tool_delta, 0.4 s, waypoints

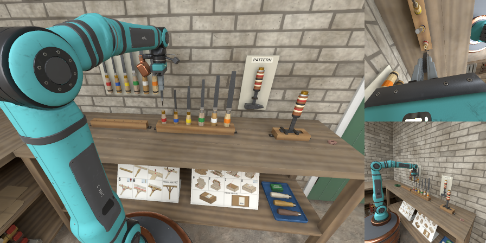R -108 255 804, 0 100 0, -10 0 -100, 10. Camera 507, -1 49 87, 100 1 0

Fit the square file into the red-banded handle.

R500499527500500501490
